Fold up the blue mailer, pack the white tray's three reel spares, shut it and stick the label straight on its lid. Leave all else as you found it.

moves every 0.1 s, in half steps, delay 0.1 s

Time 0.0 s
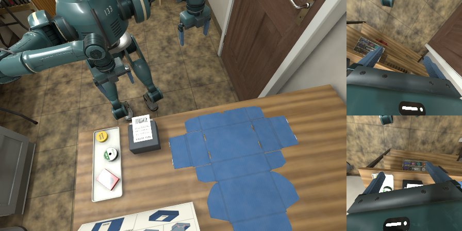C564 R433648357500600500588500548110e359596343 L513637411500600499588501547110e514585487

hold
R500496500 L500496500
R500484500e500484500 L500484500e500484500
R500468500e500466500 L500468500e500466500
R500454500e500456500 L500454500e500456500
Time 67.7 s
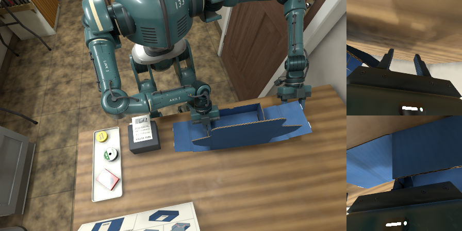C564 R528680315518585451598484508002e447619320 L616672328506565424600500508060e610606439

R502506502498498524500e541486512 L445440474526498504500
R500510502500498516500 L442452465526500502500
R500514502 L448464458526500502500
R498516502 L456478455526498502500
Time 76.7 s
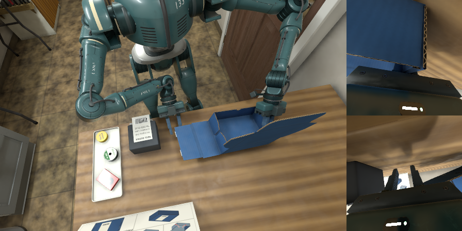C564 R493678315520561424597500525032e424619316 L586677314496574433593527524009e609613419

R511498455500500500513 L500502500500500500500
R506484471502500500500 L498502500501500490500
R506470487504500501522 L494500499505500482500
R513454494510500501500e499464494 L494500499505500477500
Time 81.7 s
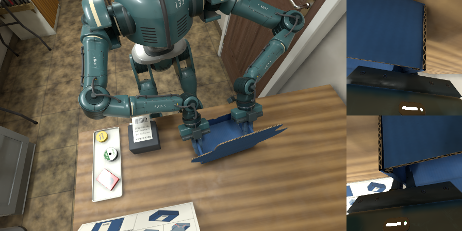C564 R515674294520576439595500531009e433609315 L566677310519577439595501530010e603619400

R485506494500498502500 L488502498
R492514497499500506500
R496520499499500508500
R496524499499502510500
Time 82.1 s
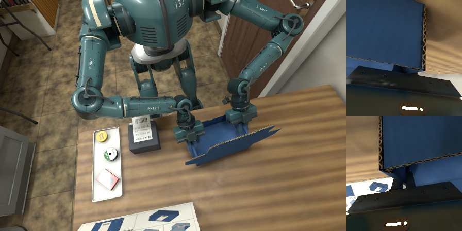C564 R511675293521576438594501533009e429610315 L562677310520577439595501531010e602619397

R496530501496502512507 L502500500498500498500
R496536501
R496540501501504510507
R496538501e520508503
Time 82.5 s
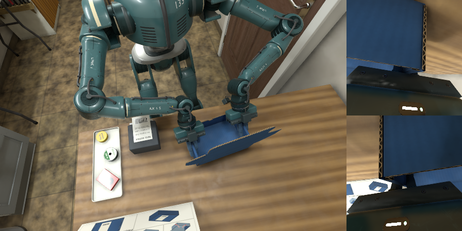C564 R511677292519575437594503533010e430611315 L562678310520577440595500532009e601619397

R496532501501502508507
R496532499499502508510 L502500498498500500522
R492530499496502512506 L505500493
R490526497494502515500 L506502487
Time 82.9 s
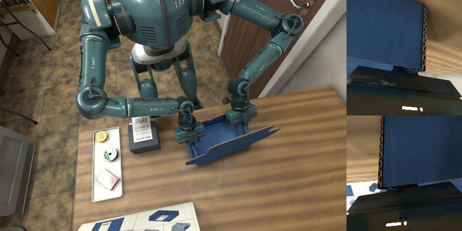C564 R511678293517577438594505533020e431610315 L562677310520577439595500532015e601619397

R492526497492502515500
R494524497492502515500 L503502494
hold
hold
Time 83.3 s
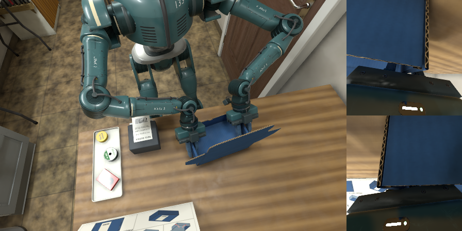C564 R510679293511577437593514534018e434610315 L563677309520577439595500532031e601619397

hold
hold
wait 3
L501504494
hold
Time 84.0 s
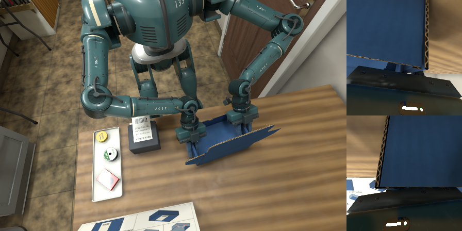C564 R510679293510577437593515534018e435610316 L563677308520576439595500532031e601619397

hold
hold
R501506496500504486513 L500494500
R505486497504504470500 L500482502
R504462503502502476500e466484495 L499468504
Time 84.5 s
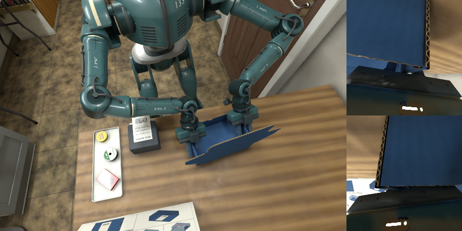C564 R511679293513578438594510533021e433610315 L563677308520577439595500532031e601619397

R498440514 L499460506
R488420525500498500500 L501456508
R472410526505494505500 L499452508
R438430521514484514500e433442504 L499450510500502500500e507470507
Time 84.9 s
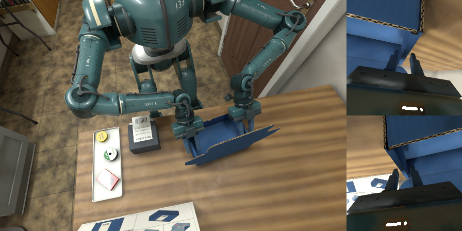C564 R510666295521577440594500533031e426604314 L563669310520576439595500532031e603616398

R409456513521472523540e401446512 L503450508500506500500
R392480506526464526540e390464522 L509452505496520501500
R385496501530460529540 L518456505493534503500
R383500499532458531500 L526460504493542505500
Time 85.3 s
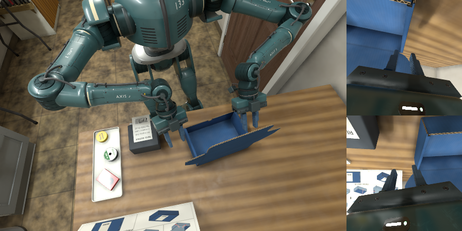C564 R491655298519587455586508551045e406593317 L564657311515576436597501524031e606610403

R385502499532458533500 L530464500491546507500
R389502500530460531500 L535468497489548506500
R395502499526462526500e452494527 L535474497489548506500
R399502497525464524500 L537476495491548507500
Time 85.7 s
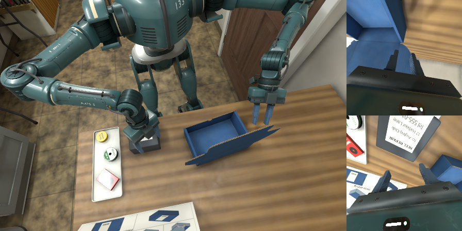C564 R466655298507598480563511577076e388592324 L571649312489571430599506490031e610606418

R405504498521466523500 L535480495491546505500
R407506499519470523500 L533480497489546504500
R400510495519470521500 L535476497489552506500e496528485
R394520493517470521500 L539474496489556506500e493530465
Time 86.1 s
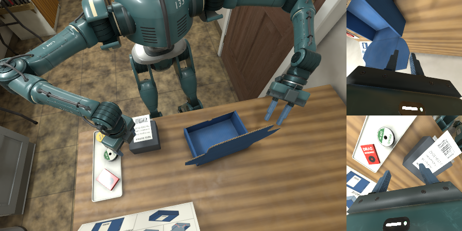C564 R445655297493600496539507592076e379592330 L579643311462565434589507456031e610605422

R408540493514476518500 L537474495487558506500e490520446
R434552494510482514500 L535472495487556506500e484514429
R464552499505490507500 L533476495489552506500e478504418
R486542500 L529480496489546504500
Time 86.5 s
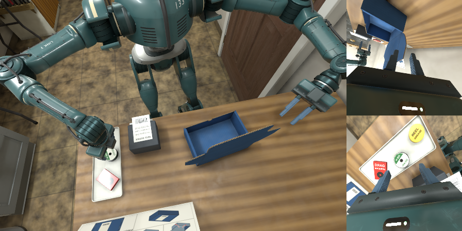C564 R425663295481598504520500598076e374595334 L587637310434556451562505422031e608610411

R496522501 L523484497489540504500
R500506500 L514488498493534503500
L506496499498520500500
hold
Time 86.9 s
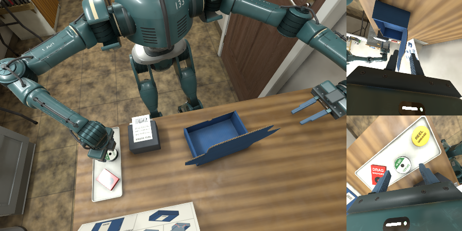C564 R423668295480598504519500598076e373597334 L593634310419550470535500406031e601609392

hold
hold
L502500500500500500500
L502500500
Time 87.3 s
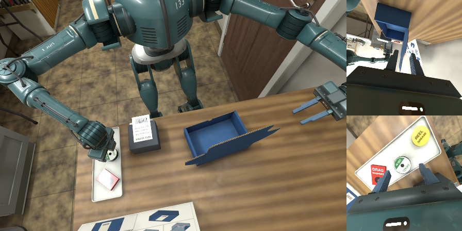C564 R424668295480598504519500598076e373597334 L593634310418550472532500405031e600609390

R497510495
R493524491e507498495
R491538491e507506493
R493546495e505514495
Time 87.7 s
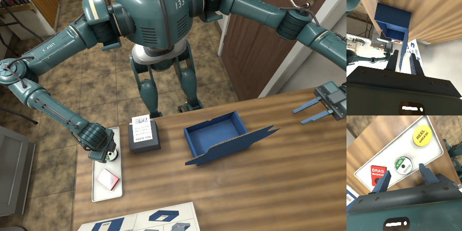C564 R423671294480598504519500598076e374597334 L593634310418550472532500405031e600609389

R492548499
R494540499
R498524500
hold
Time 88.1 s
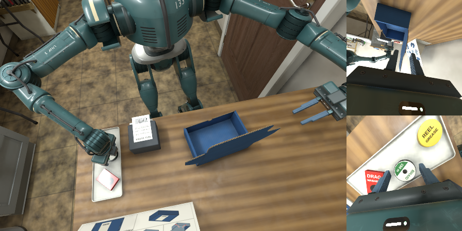C564 R421681293480598504519500598076e375600333 L593634310418550472532500405031e600608389

hold
R500500500500500500460
R500500500500500500460
R500500500500500500460
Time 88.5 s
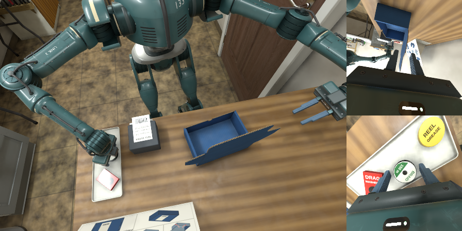C564 R421682293480598504519500598072e375600332 L593634310418550472532500405031e600608389

R500500500500500500460
R500500500500500500460
R500500500500500500490
R500500500500500500490
R500500500500500500490
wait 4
R502474500
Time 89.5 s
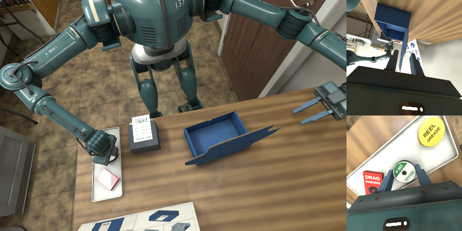C564 R421682294480598504519500598056e375600332 L593634310418550472532500405031e600608389

R510448501
R542436506500494502500 L500500500
R577438509501486504500
R603448511503480505500e568472453
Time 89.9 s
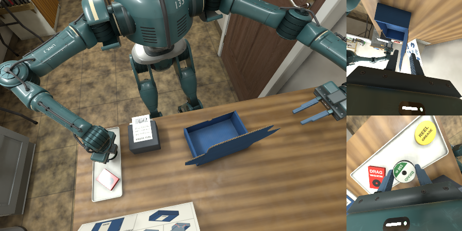C564 R425673294479598503517500598056e376598332 L593634310418550472532500405031e600608389

R616458511503476505500e584470450
R617464513503470505500
R632468523506464499500
R634470524505462497500
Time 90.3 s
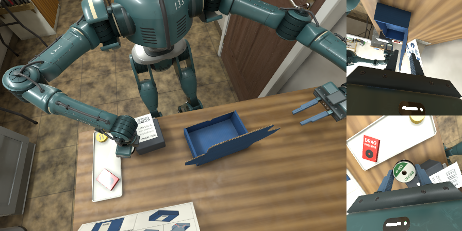C564 R448663296473596500499499600057e394592321 L592634309418550472532500405031e599609389

R629474519505460497500e603486475
R621476514503458496500e604486483
R621474514503456496500e600490490
R621474516501456496500e599490498
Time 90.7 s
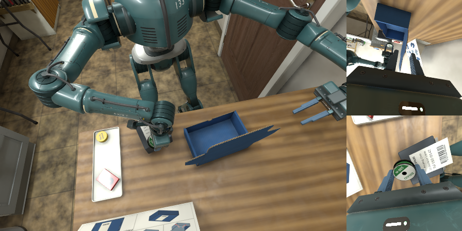C564 R477657301475597495469496595056e417589316 L593634309418550472532500405031e600608389

R619476513499456496500
R622482510499458494500
R619498503499460494500
R606532491499466494500
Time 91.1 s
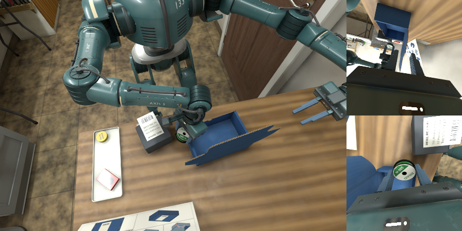C564 R504651304480597489439497579056e439588317 L593634310418550472532500405031e600608389

R585566482499472496500e576540521
R549592481498484498500e550550515
R514600484e521554505
R498588488498500498500e504546503
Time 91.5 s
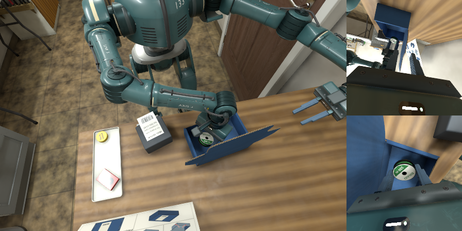C564 R522664302485598485424499565056e456597321 L593634310418550472532500405031e600608389

R495566491
R495546495
R494532497
R496520497
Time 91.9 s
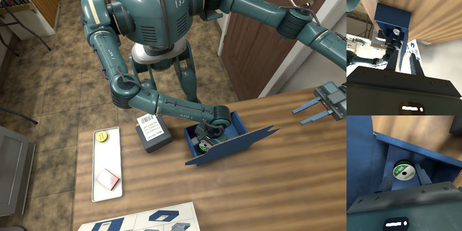C564 R522679301487598485424500565056e458605322 L593634309418550472532500405031e599608389

R498520498
hold
hold
hold
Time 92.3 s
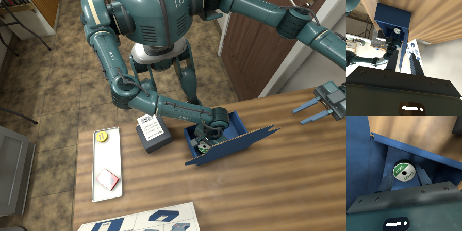C564 R522680300487598485424500565056e457606322 L593634310418550472532500405031e599608389

hold
R500512502500500500511
hold
hold
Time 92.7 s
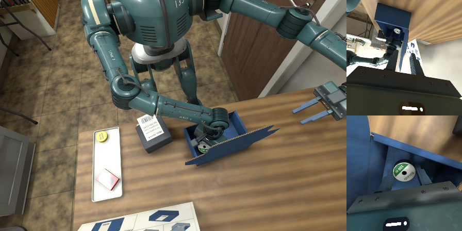C564 R522681300487598485424500565059e457607322 L593634310418550472532500405031e599608389

hold
R500486500
R504462503
R503436505
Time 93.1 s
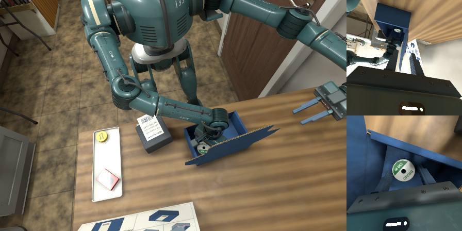C564 R522681300487598484424500565067e457607322 L593634309418550472532500405031e599608389

R505414509500502500500e495450495 Le502500500
R491412517500510500500e483446493
R465424529500524498500e456454485
R441446542503534496500e436462481
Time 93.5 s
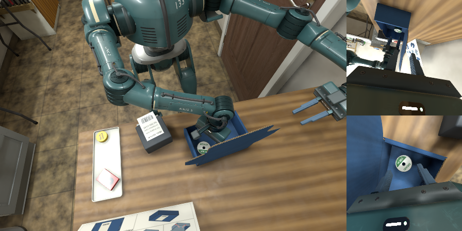C564 R522664303486598484426500567067e455597321 L593634309418550472532500405031e600608389

R424474551503536496500e422472480
R417490555502532498500
R415494556504524499500
R417502555504518501500
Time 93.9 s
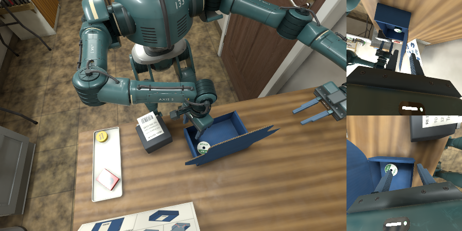C564 R506657313486598489445502584067e439590316 L593634309418550472532500405031e600608389

R419518553
R438540539502504502500
R467566517e480526497
R487574504
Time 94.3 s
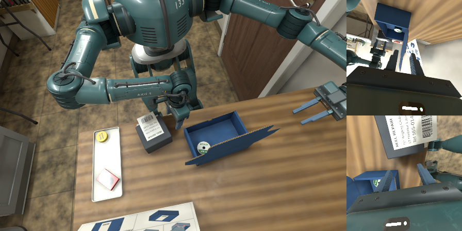C564 R489660323485598491452501588067e424592315 L593634310418550472532500405031e600608389

R494564501
R496552499
R496544499
R492532497
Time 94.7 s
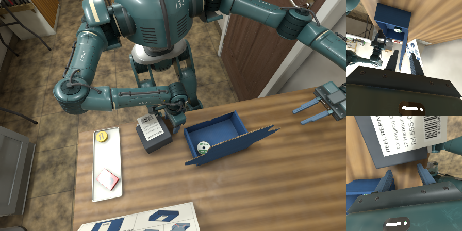C564 R487674324485598492453500588067e424598314 L593634309418550472532500405031e600608389

R485516492
R481506489500504500500
R482500487500510500500
R482500485500516500500
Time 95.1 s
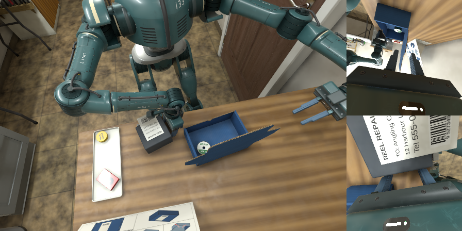C564 R484679322485598492454500589067e422601314 L593634309418550472532500405031e600608389

R473502478500520502500
R469502475500522502500
R465500475499524504500
R465502475499524506500
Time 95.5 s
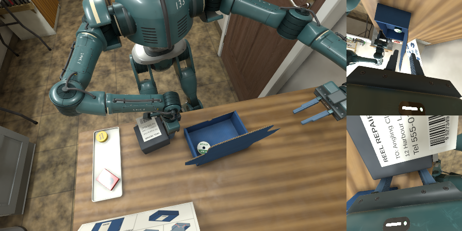C564 R482679320486599494463500593067e418601315 L593634310418550472532500405031e600608390

R463502474497524506500e479492503
R466502481497520506500
R470502485499516506500
R479504491499512504500
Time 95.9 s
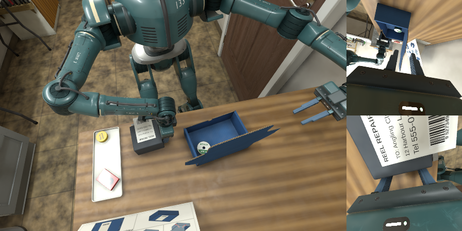C564 R478678316485599496476500597067e414600315 L593634310418550472532500405031e600608389

R487502494
hold
hold
R504482503
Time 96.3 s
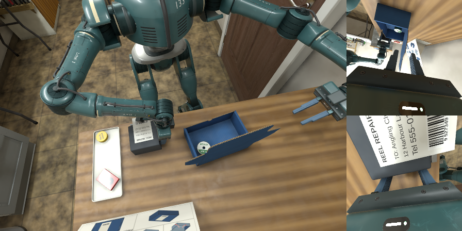C564 R476679315485599497479500598067e413601315 L593634310418550472532500405031e600608389

R517460507
R523426507
R509402505500502500497
R473404502498502500500e466448511
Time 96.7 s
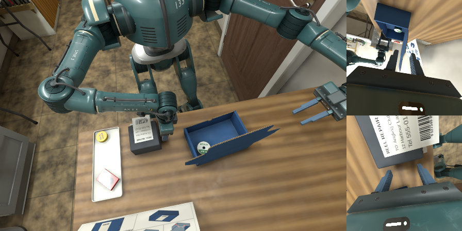C564 R479667316483599496481500598067e415596315 L593634309418550472532500405031e600608389

R438422497498504500500e430454520
R408456495498512498500
R385488495498520498500
R379506496497530495500
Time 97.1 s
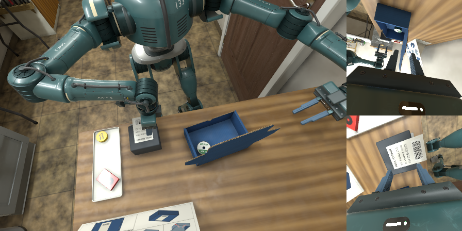C564 R463653315484599495488503599064e400588319 L593634309418550472532500405031e600608389

R379510496497540492500
R379512496500548488500
R379514496500556488500
R379516496500560488500
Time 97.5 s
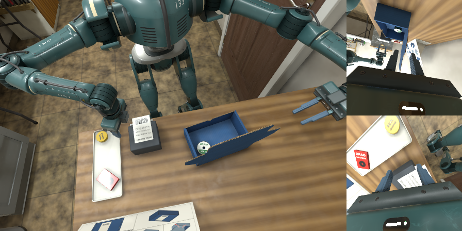C564 R436655314491600498521504598064e372593335 L593634309418550472532500405031e600608389

R385520497500556488500
R401534498499542492500
R424546497501526496500
R458550498500512498500
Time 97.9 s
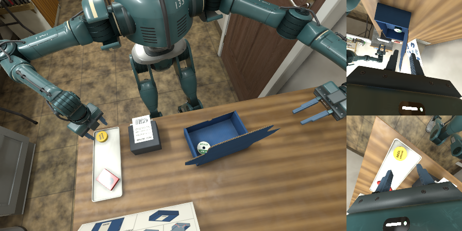C564 R413661313500600500555500583064e355600359 L593634310418550472532500405031e600608389

R484544500
R498524500
R502508500
hold
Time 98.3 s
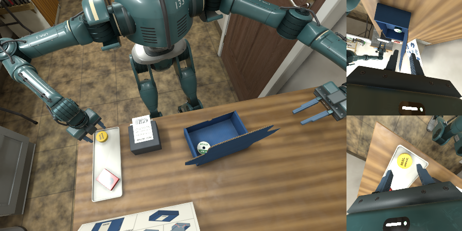C564 R409669312500600500558500582064e353602362 L593634309418550472532500405031e600608389

R500500500
R500502500
R500516500
R500532502
R500544502
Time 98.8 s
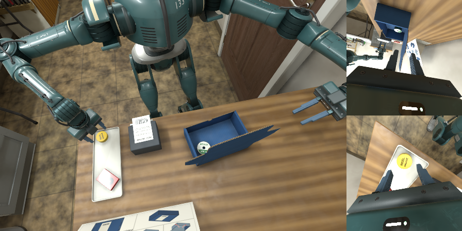C564 R409670313500600500558500582064e353602362 L593634310418550472532500405031e600608389

R502550502
R502544500
R500532500
R500516502
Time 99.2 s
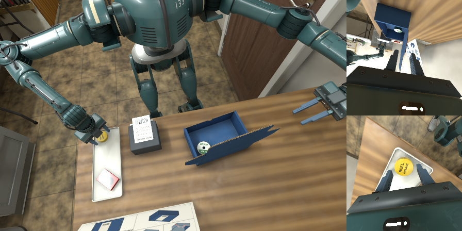C564 R410680313500600500558500582064e354602360 L593634309418550472532500405031e600608389

hold
R500500500
R500500500500500500460
R500500500500500500460
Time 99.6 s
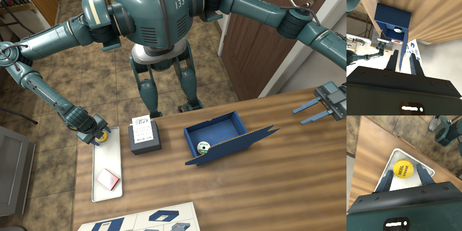C564 R410682313500600500558500582064e355603359 L593634309418550472532500405031e600608389

R500500500500500500460
R500500500500500500460
R500500500500500500490
R500500500500500500490
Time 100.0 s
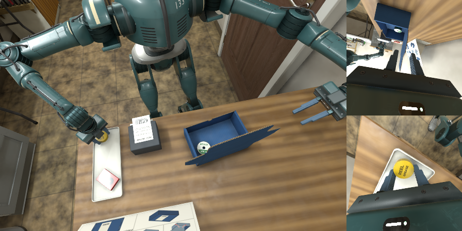C564 R410683313500600500558500582048e355603359 L593634309418550472532500405031e600608389

R500500500500500500490
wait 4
R500474500
R504448499
R523428497
R547416495
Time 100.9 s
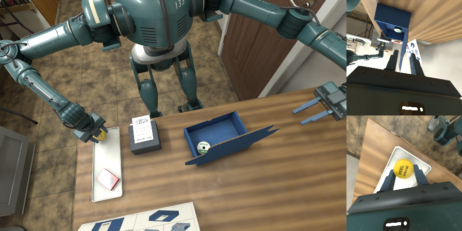C564 R411675313500600500558500582048e354602361 L593634310418550472532500405031e600608389

R576424489500500498500e528478446 Le500502500
R599440488499502496500e543472425
R607448485499502496500e552468421
R609454488499502496500e560468422
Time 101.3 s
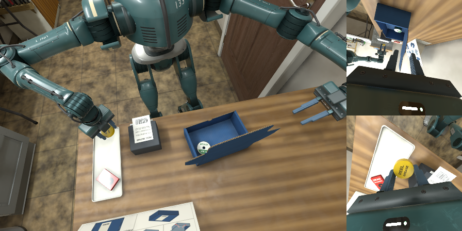C564 R429659311502600499558500581048e360598350 L593634309418550472532500405031e600608389

R611456488497502495500e570468425
R615462489499502496500e577468428
R617470489499502496500e589470432
R619480491499502496500
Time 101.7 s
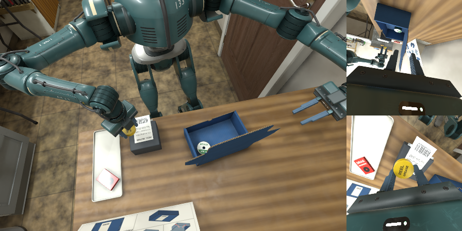C564 R454650309504600498560499580048e376591333 L593634309418550472532500405031e600608389

R620488495498502498500
R620492497500504498500
R619498499500504500500e615488462
R619508503e615490472
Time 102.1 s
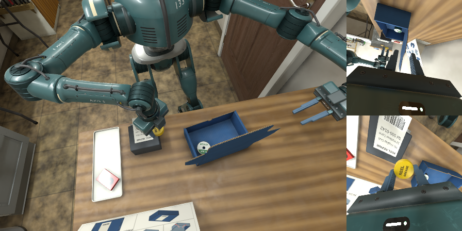C564 R480647308505600498562499579047e399587320 L593634309418550472532500405031e600608389

R618516509500502500500
R615524515502504502500
R613530517
R612534519502502502500e620522510
